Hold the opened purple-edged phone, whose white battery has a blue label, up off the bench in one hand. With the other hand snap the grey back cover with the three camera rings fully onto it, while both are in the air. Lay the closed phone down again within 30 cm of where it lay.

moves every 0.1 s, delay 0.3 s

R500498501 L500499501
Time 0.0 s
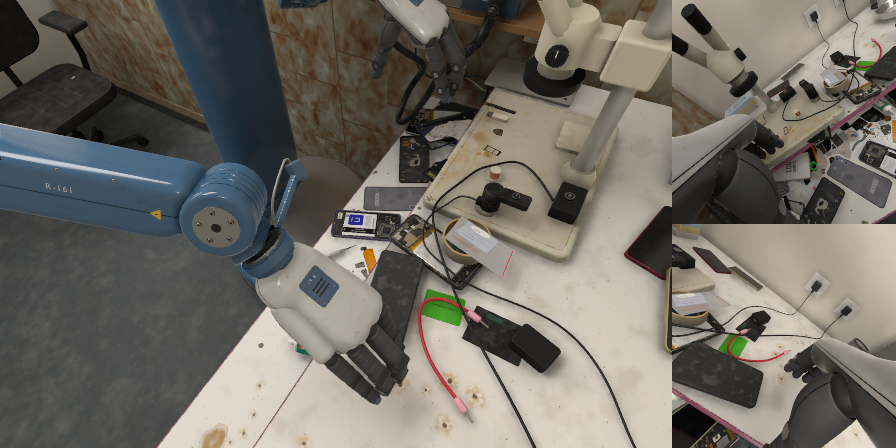C554 R493649309501600500583500445136t521485675i530648677m506649678r482650673l460647646e362555342 L530636439501600500416501555136t521515675i530352677m506351678r482350673l460353646e464630545

hold
Ri501500500m501500500r500485502l500497502
R499499502i503500500m502500500r501441491l502469509
Ri503500500m503500500r502416458l509424494
Rr503430425l510414454 L499499502
Rr502469435l506446436
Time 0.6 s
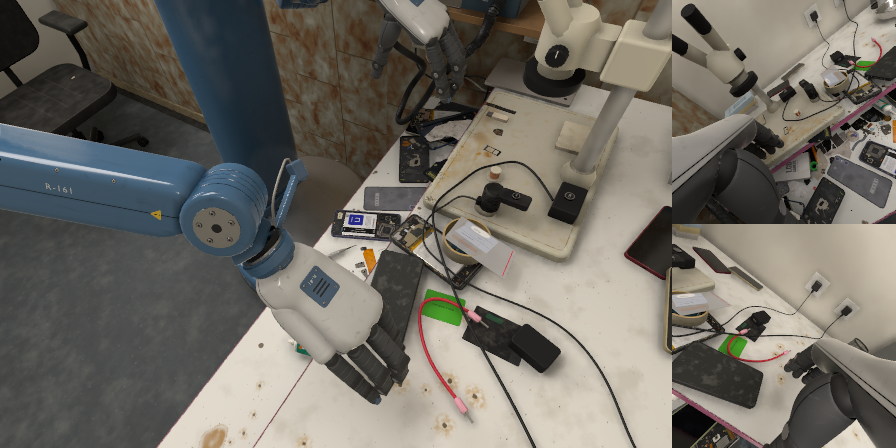C554 R493649309500600500583500445136t521485675i531648677m507649678r482626674l461638650e362555342 L530636439501600501416500555136t521515675i530352677m506351678r482350673l460353646e465630544

Rr501494470l501487452
Ri501500500r501500496l500501479
Rr501500497l501500495
Rr501500497l501499496
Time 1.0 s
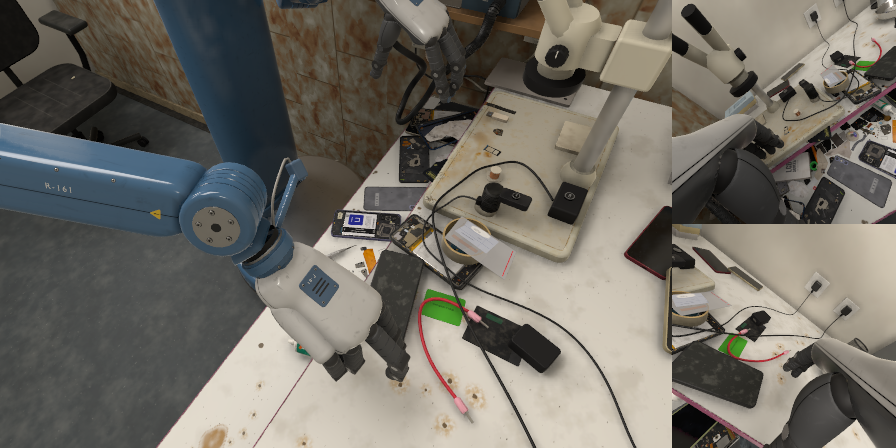C554 R493649309501600500583500445136t521484675i533648677m509649678r485557599l469553598e362555342 L530636439501600500417500555136t521515675i530352677m506351678r482350673l460353646e464630545

Rr500500497l501500497 Li501500500m501500500r500515502l500503502
Rr500500498l501501498 Li503500500m502500500r501559491l502531509
Rl500501499 Li503500500m503500500r502584458l509576494
Lr503570425l510586454
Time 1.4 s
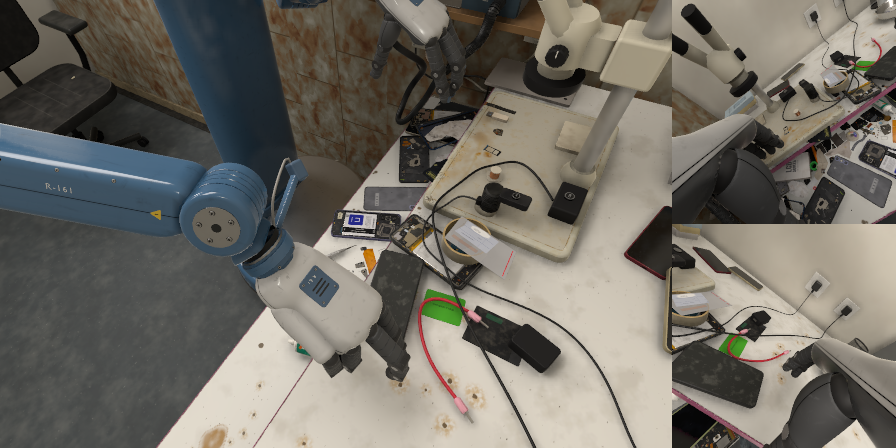C554 R493649309500600500583500445136t521484675i534648677m509649678r486556596l470554587e362555342 L530636439501600501417500555136t521515675i530352677m506351678r482351673l460353646e464630545

Lr502531435l506554436
Li501500500l501513452
Lr501500492l500499479
Ri500498501 Lr501500497l501499493
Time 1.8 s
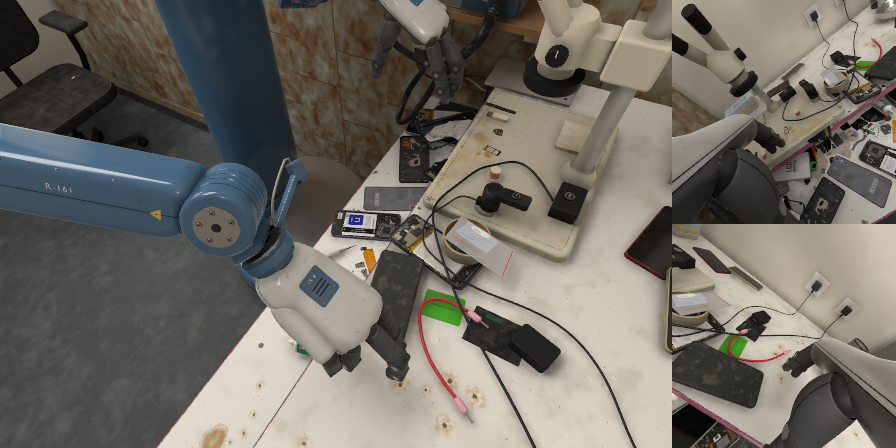C554 R493649309500600500583500445136t521484675i534648677m509649678r486557595l470555585e362555342 L530636439501600501416500555136t521516675i533352677m509351678r485443614l469443621e464630545

R499498502499499500500t500504501i500493501m500496500 Ll501500495
R498498503499498501500t500507502i500490501m500493500
R495497506498496502500t500509501i500489500m500490500
R492495509497493503500t500510501i500490500m500490500
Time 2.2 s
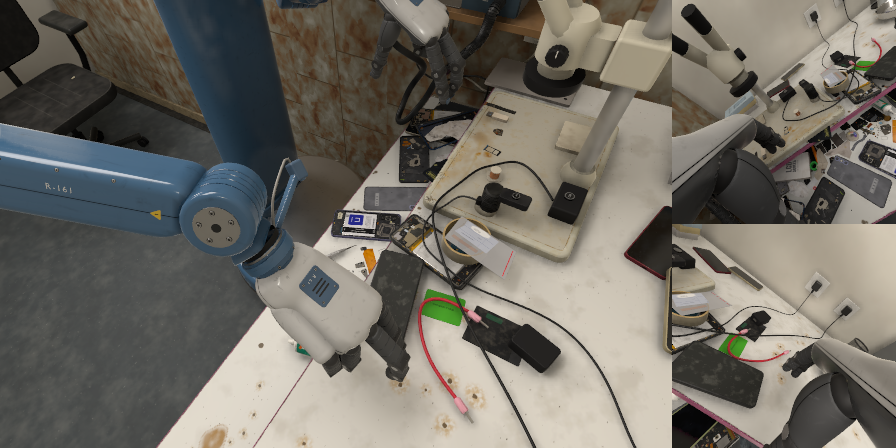C554 R493649309500600500583500445136t521484675i534647677m509649678r486557595l470555585e362555342 L530636439501600501416500555136t521516675i534352677m509351678r486443595l470445587e464630545

R488494513495489504500t500511500i500490500m500489500
R485493516494487506500t500510500i500490500m500489500
R483493518494485507500t500509500i500490500m500489500
R482492519494484507500t500509500i500490500m500489500
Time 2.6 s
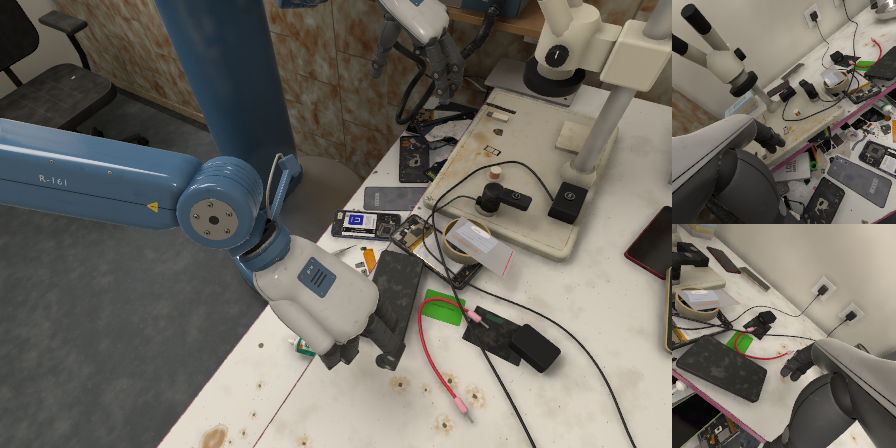C554 R491648311497600497588501452117t522496677i534632678m509637678r486557594l470555585e361552341 L530636439501600501417500555136t521516675i534352677m509351678r486443594l470445585e464630545

R481492520493484508500t500509500i500490500m500489500
R481492520493484508500t500509500i500489500m500489500
R482494520494483508500t500509500i500489500m500490500
R482495520494483507500t500509500i500489500m500490500
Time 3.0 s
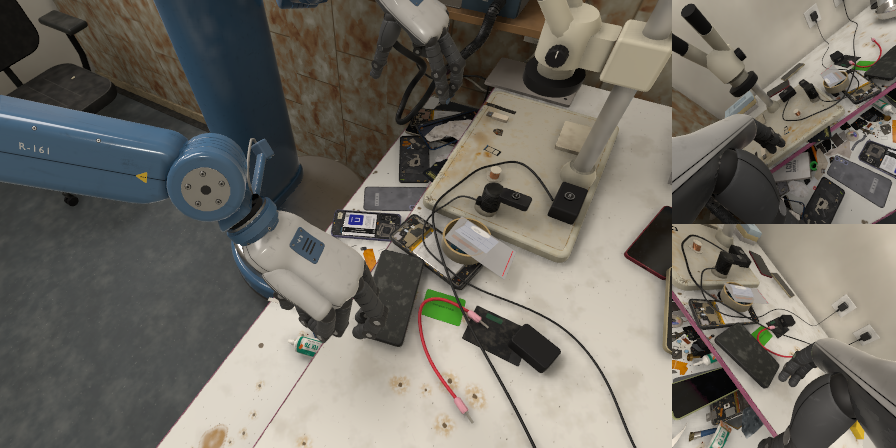C554 R484645318490598486596506471091t522508677i534619678m509623678r486557594l470555585e360538337 L530636439501600501417500555136t521516675i534352677m509351678r486443594l470445585e464630545

R482497521494484507500t500509500i500489500m500489500
R483498523494484506500t500509500i500494500m500489500
R485501524494483506500t500510500i500496500m500495500
R485503524493483506500t500504500m501500500
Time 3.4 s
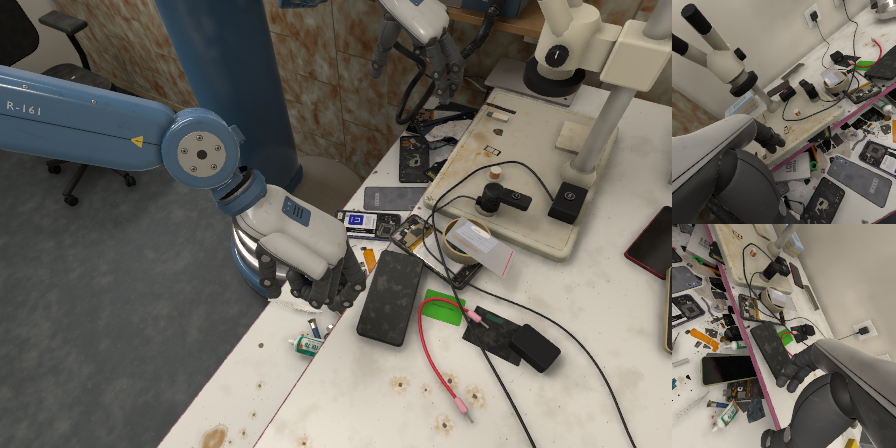C554 R477643325484595473599514494066t522520677i534605678m509609678r486557594l470555585e363524333 L530636439501600501416500555136t521516675i534352677m509351678r486443594l470445585e464630545

R485504524493483506500t500511498i499493499m500494499r500501498l501500498
R485504525494483506500t500502500i500500499m500498500r500501499l501500500
R486505525494483506500t500501500i500501500m500499500
R486505525494483505500t500499500m500501500l500500501
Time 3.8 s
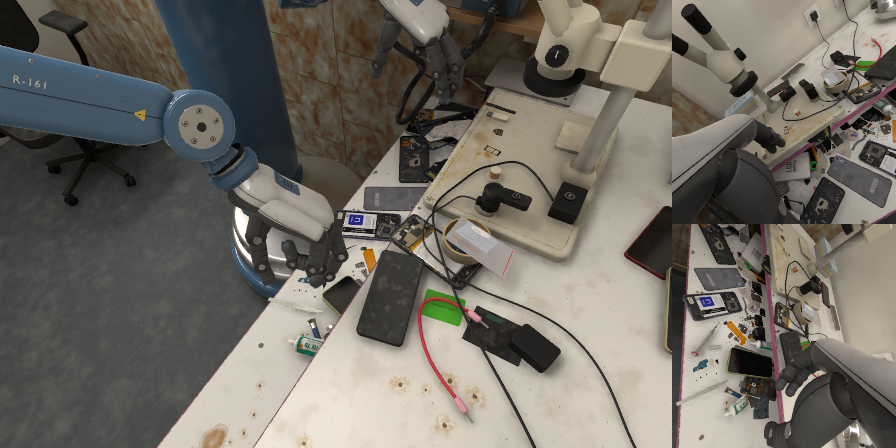C554 R471644334485590459596523515050t522529677i534599678m509603678r486557594l470555585e365518332 L530636439501600501417500555136t521516675i534352677m509351678r486443594l470445585e464630545

R486506525494483505500t500501500
R487507524494483505500
R489508524494483505500
R490509524493482505500
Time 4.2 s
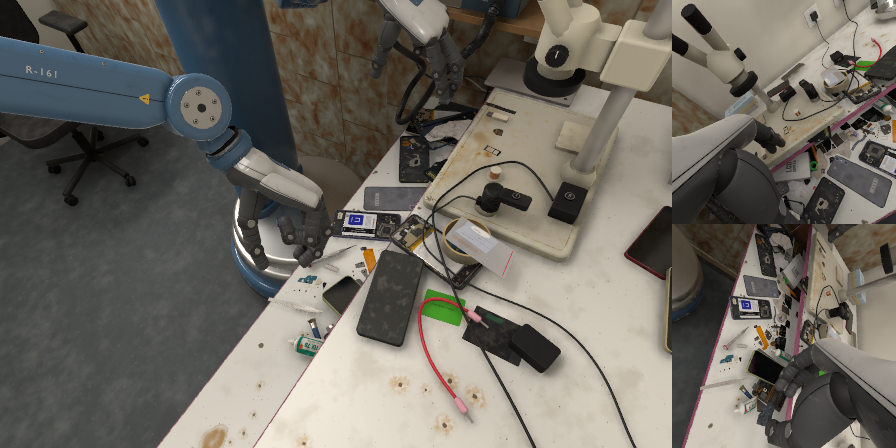C554 R466646343489585448587533536046t522532677i534599678m509600678r486557594l470555585e364519332 L530636439501600501417500555136t521516675i534352677m509351678r486443594l470445585e464630545

R491510524493482505500
R492511523494483504500
R493511523494483504500
R493511523494483504500
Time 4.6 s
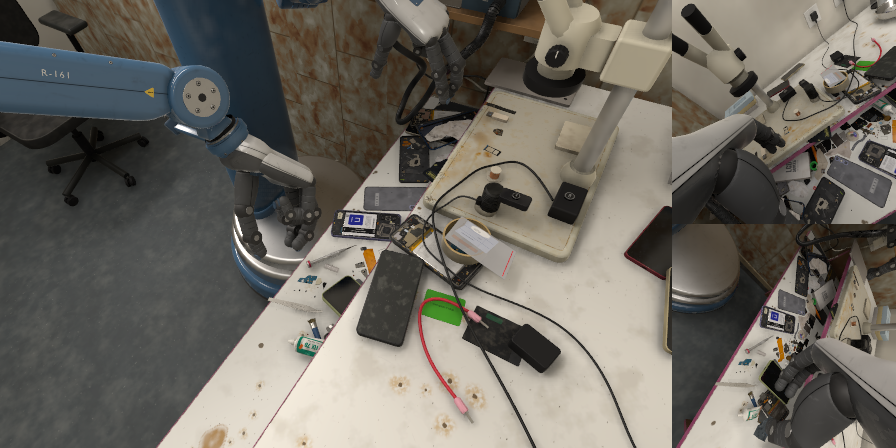C554 R463650353498579438573543553045t522533677i534599678m509599678r486557594l470555585e361527335 L530636439501600501417500555136t521516675i534352677m509351678r486443594l470445585e464630544

R493511523494482503500
R493512522494482503500
R493512522494483504500
R494512521493483504500
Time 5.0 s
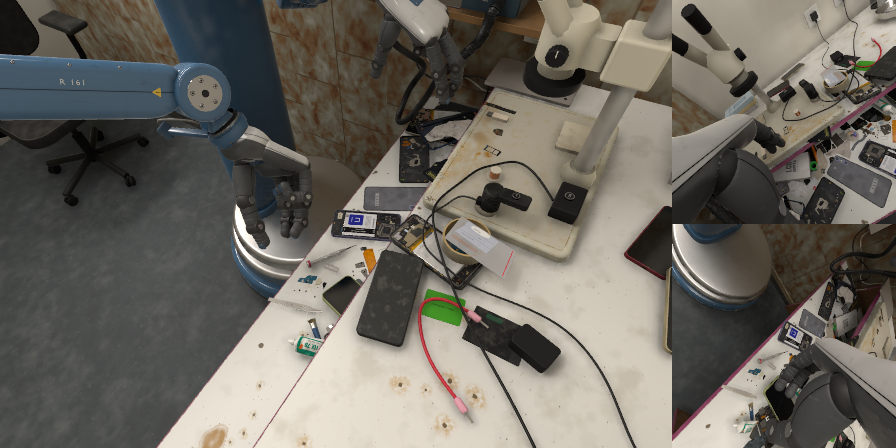C554 R461655361510573432556552565045t522533677i534599678m509599678r486557594l470555585e357538340 L530636439501600500417500555136t521516675i534352677m509351678r486443594l470445585e464630544

R496512520493482503500
R498513519494482503500
R499514517494483503500
R499515516494483503500
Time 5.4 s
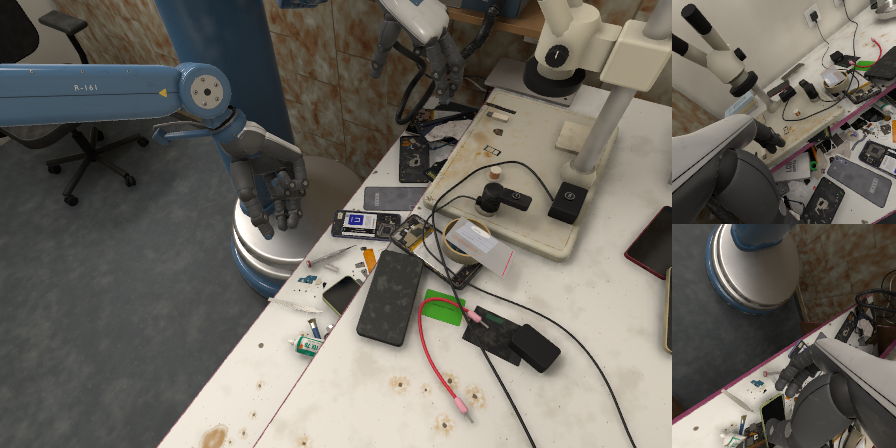C554 R460660369524567430535561571045t522533677i534599678m509599678r486557594l470555585e354547344 L530636439501600501417500555136t521516675i534352677m509351678r486443594l470445585e465630544

R501514516494482502500
R501514516494482503500
R501515516494482503500
R501515515494482503500
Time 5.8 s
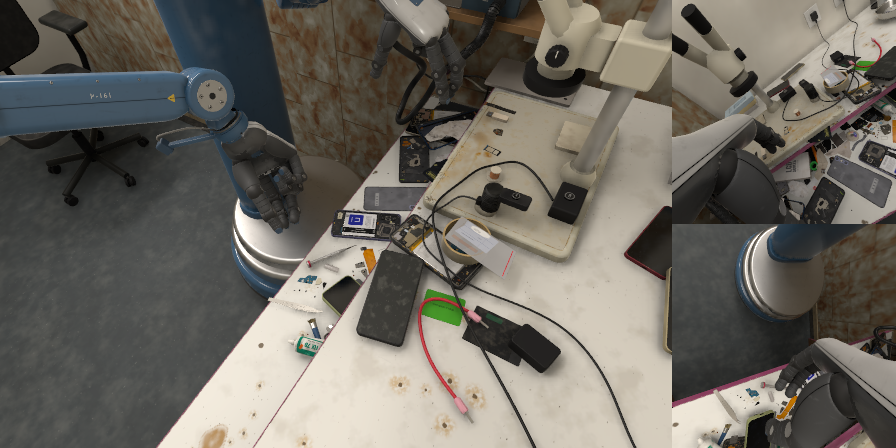C554 R461666376539562432514569571045t522533677i534599678m509599678r486557594l470555585e353556348 L530636439501600501417500555136t521516675i534352677m509351678r486443594l470445585e465630544

R502514515494482502500
R502514514494482502500
R503514513494482502500
R504515511494482503500
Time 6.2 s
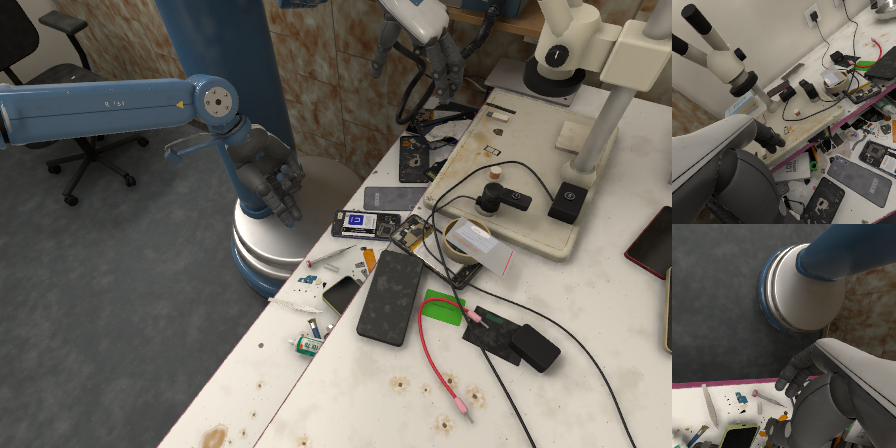C554 R463672382553558438493576565045t522533677i534599678m509599678r486557594l470555585e354563351 L530636439501600501416500555136t521516675i534352677m509351678r486443594l470445585e465630544

R505515509494482503500
R507515509494483502500
R507515507494483502500
R507515507494482502500
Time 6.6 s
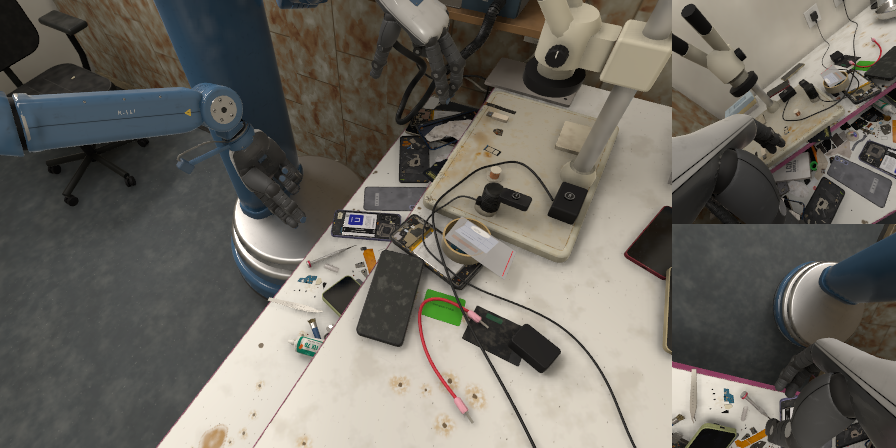C554 R465678387566555449475581553045t522533677i534599678m509599678r486557594l470555585e355568353 L530636439501600501416501555136t521516675i534352677m509351678r486443594l470445585e465630544

R508515506494482502500
R508515507495482502500
R509514506495482502500
R508514505494483503500
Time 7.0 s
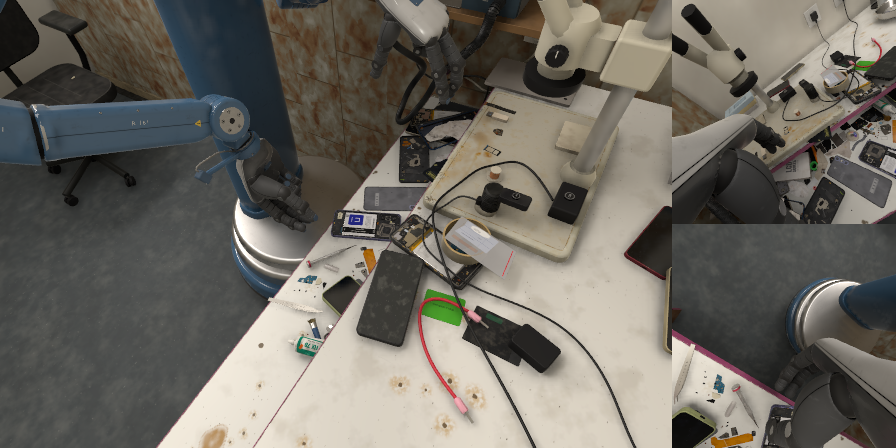C554 R469685390576553462461584537045t522533677i534599678m509599678r486557594l470555585e358573354 L530636439501600501416501555136t521516675i534352677m509351678r486443594l470445585e465630544

R507512506495485502500
R506510505496487502500
R505506503497491501500
R502504502498494501500
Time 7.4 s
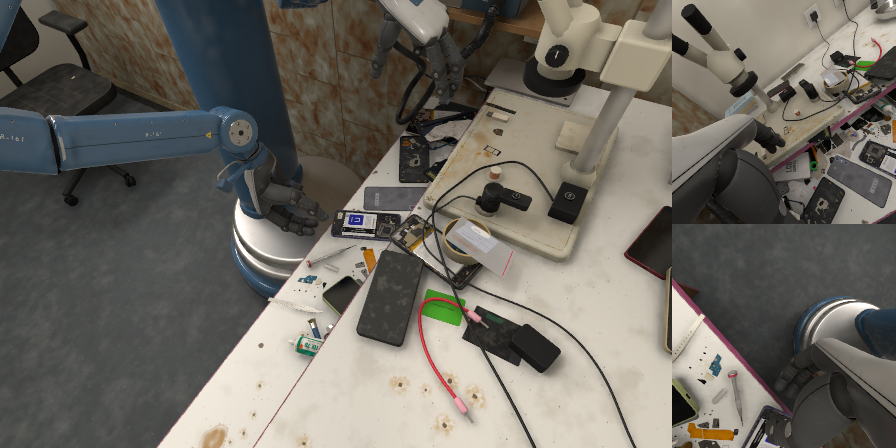C554 R474692394582553479450585517045t522533677i534599678m509599678r486557594l470555585e364577353 L530636439501600501416501555136t521516675i534352677m509351678r486443594l470445585e465630544

R501501502
hold
hold
hold
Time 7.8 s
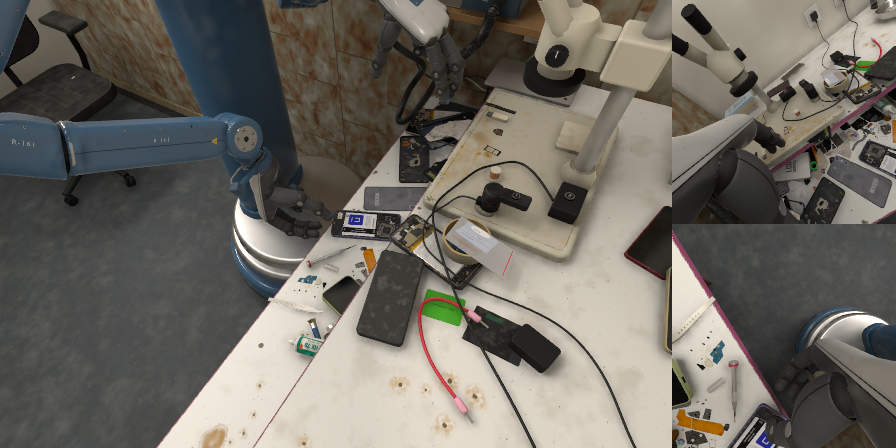C554 R475694394584553485448585509045t522533677i534599678m509599678r486557594l470555585e365578353 L530636439501600501417500555136t521516675i534352677m509351678r486443594l470445585e465630544

hold
hold
R500498502
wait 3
R502503503e499505504
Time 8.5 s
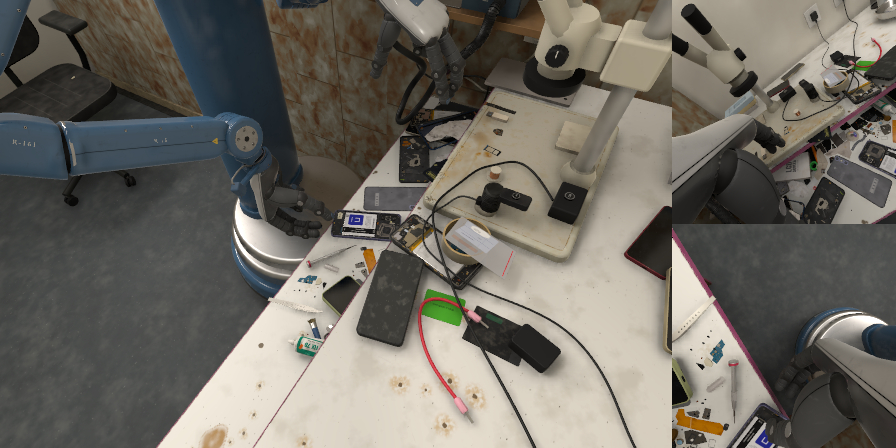C554 R475694395583553485448585510045t522533677i534599678m509599678r486557594l470555585e366579353 L530636439501600501417500555136t521516675i534352677m509351678r486443594l470445585e465630544

R506506505
R518509505
R530509503499499500500
R539508500
R542505497
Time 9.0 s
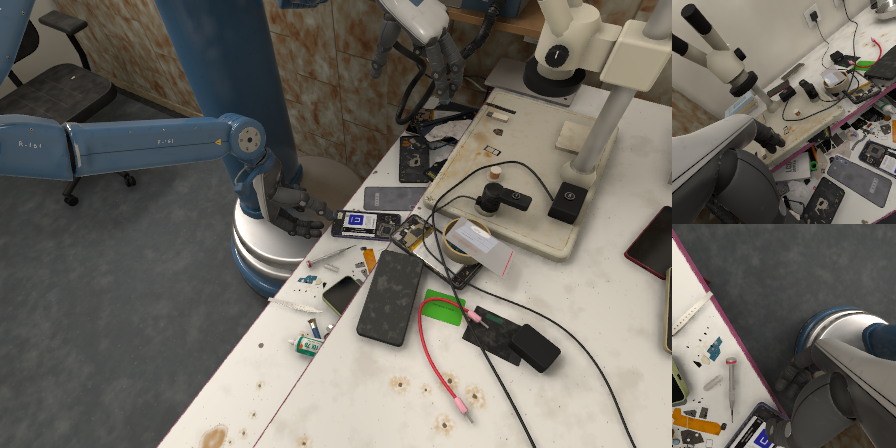C554 R477696396584553486448585510045t522533677i534599678m509599678r486557594l470555585e366581354 L530636439501600501417500555136t521516675i534352677m509351678r486443594l470445585e465630544

R531505497
R516507499
R504507500i500496499
R498507501
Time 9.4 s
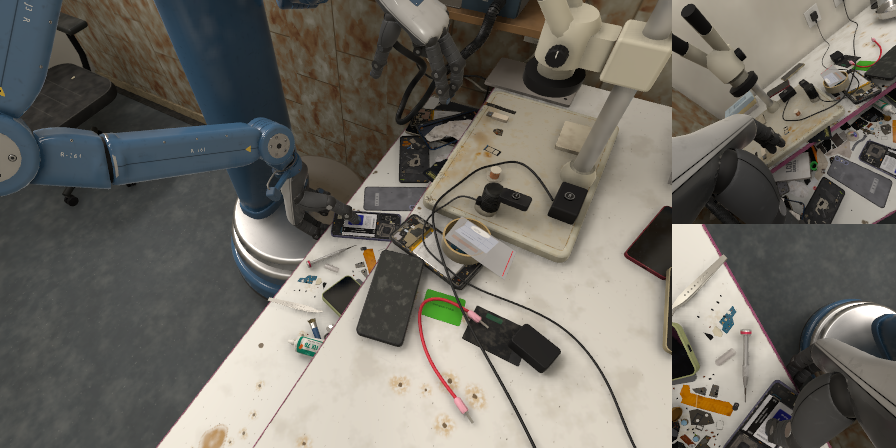C554 R492700395584553486448585509046t522533677i534602678m509599678r486557594l470555585e375589356 L530636439501600501417500555136t521516675i534352677m509351678r486443594l470445585e465630544

R491504502r499500501
R484502504i500501500
R477501505t499505499
R472501506
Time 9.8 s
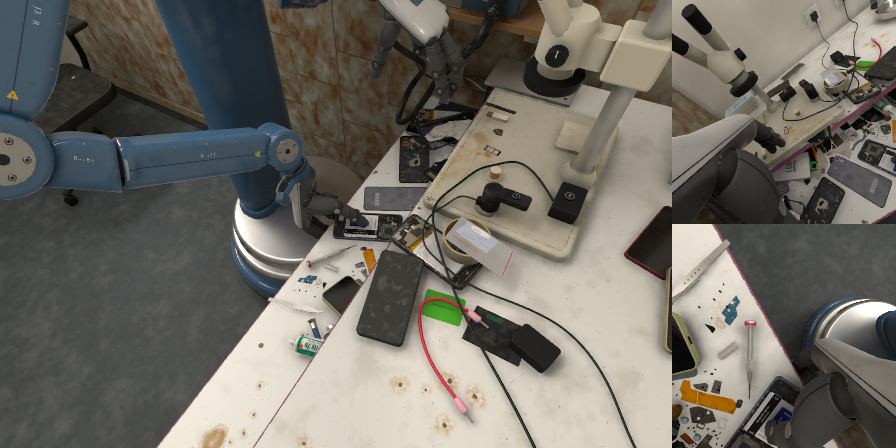C554 R494702394584553486448585509047t522530677i534599677m509599678r486557593l470555585e377592357 L530636439501600500416501555136t521516675i534352677m509351678r486443594l470445585e464630544

R471500506t500507499
R472500506t500508499
R478500505t500509499
R485501504
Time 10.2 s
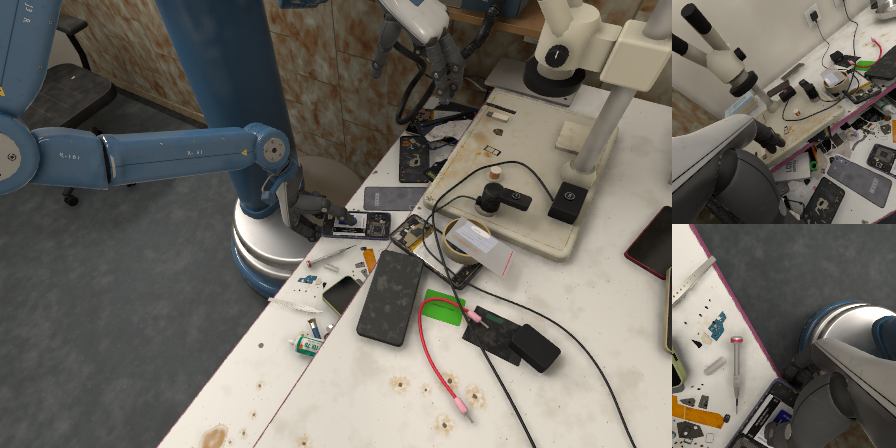C554 R486703396584553486448585509049t521529677i534599678m509599678r486557594l470555585e373590357 L530636439501600501417500555136t521516675i534352677m509351678r486443594l470445585e464630544

R492501502t500509498
Rt501510498
Rt501511498
hold
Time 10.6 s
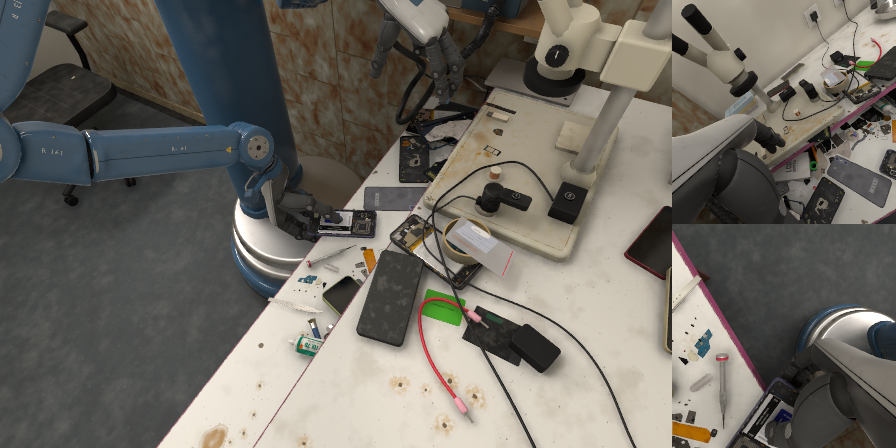C554 R479703398584552486448585508048t521530677i534599678m509599678r485557594l470555585e368586357 L530636439501600500417500555136t521516675i534352677m509351678r486443594l470445585e465630544

Rt501506499m500499500
R496498501t500503500i500496501m500496501
R496495501t500502500i500493501
R497491502500500499500i500496500m500495500e494495500
R498489502500500497500i500495500m500494500
R496491501499500492500t500506499i500497499m500497499r500500499l500500499
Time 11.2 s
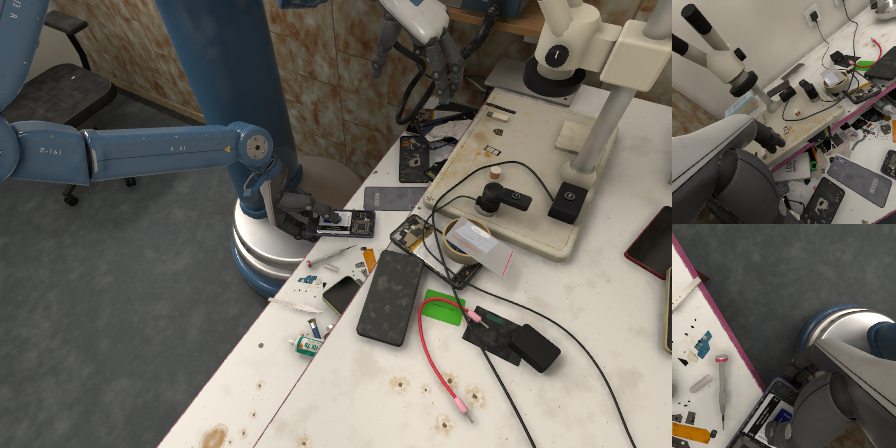C554 R478702397584553486448585508045t521531677i534598678m509597678r485557594l470555585e368586357 L530636439501600500417500555136t521516675i534352677m509351678r486443594l470445585e465630544

R495495500498499487500t502520496i499490498m500493497r500500497l500501497
R492499501498499484500t500503500i500498500m500499500r501500500l501500500
R492500501498498482500t500500501r500500501l501500501
R491501502499498482500t499498502
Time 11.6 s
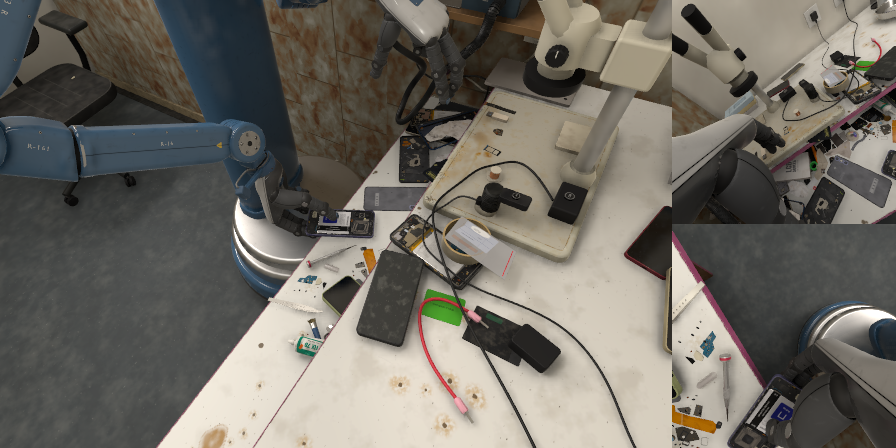C554 R477698398589544486456590507029t522539676i533590677m509590677r486557593l469556584e363583359 L530636439501600500417500555136t521516675i534352677m509351678r486443594l470445585e464630544

R491502502499498483500
R493501502498499485500t501515496i499493498m500493497r500500498l500500498e468507538
R494501502498499487500t500501500i500501500m501500500r501500500l501500500e468509544
R494501502498499488500i500502500m500501500r500500501l500500501
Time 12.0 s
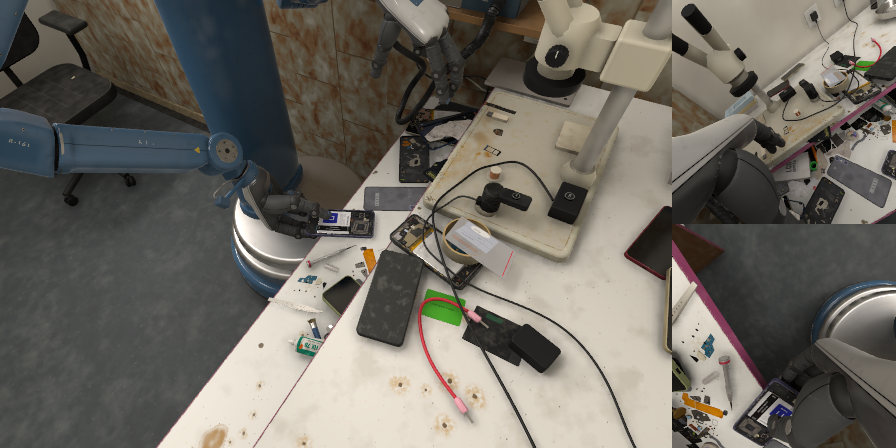C554 R475698398596524486476597504028t521541677i534590678m509590678r486557594l470556585e355583365 L530636439501600500417500555136t521516675i534352677m509351678r486443594l470445585e465630544

R494501501499499490500r500500501l500500501
R495502501499500492500
R497501500499500495500e493504517
hold
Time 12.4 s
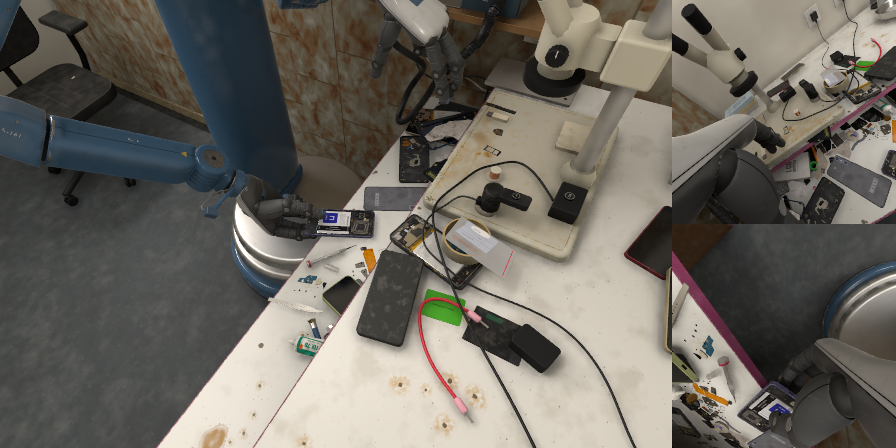C554 R474697398599506488494600501024t521544676i533590678m509589677r486557594l470555585e344586381 L530636439501600500417500555136t521516675i534352677m509351678r486443594l470445585e465630544

hold
hold
Rt500502500i500499500m500499500
Rt500505500i500496500m500496500
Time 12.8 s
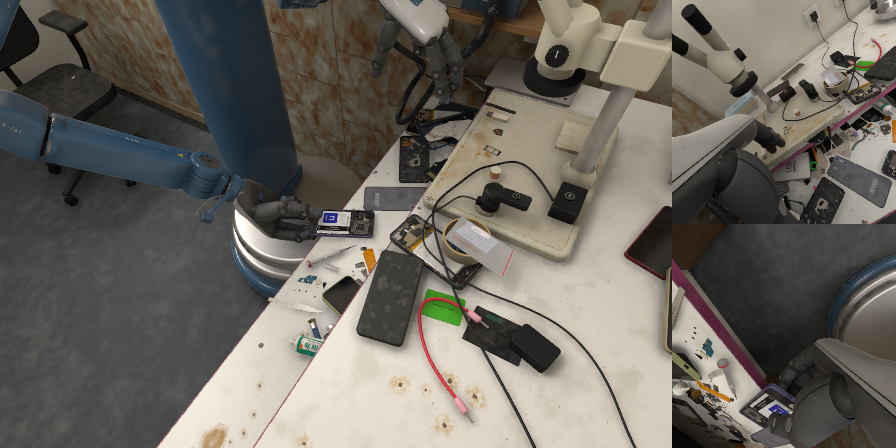C554 R473698398599500488500600500026t521543677i533590678m509590677r486557594l470555585e341588389 L530636439501600500417500555136t521516675i534352677m509351678r486443594l470445585e465630544

Rt500505500
Rt500505500i500496500m500496500
Rt500504500i500496500m500496500
Rt500504500i500496500m500496500
Rt500504500i500495500m500501500
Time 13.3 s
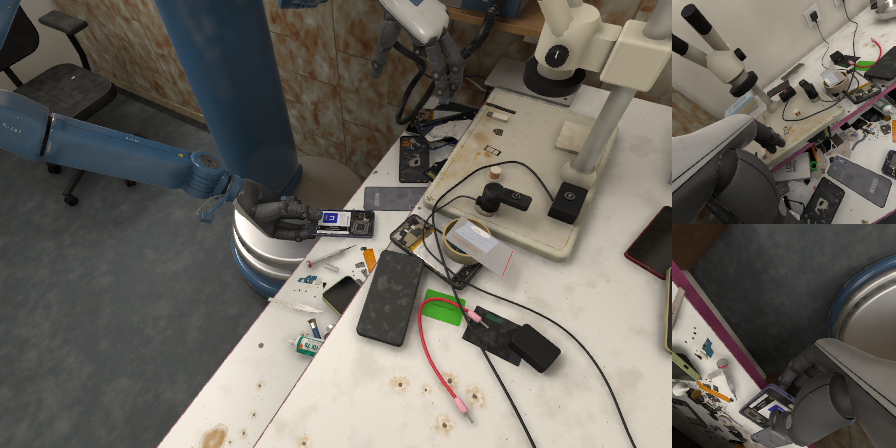C554 R472698398599500488500600500018t521547677i533587678m509586677r486557594l470555585e341588389 L530636439501600500417500555136t521516675i534352677m509351678r486443594l470445585e465630544

Rt500504500i500495500m500502500
Rt500504500i500501500
Rt500504500i500501500
Rt500504500
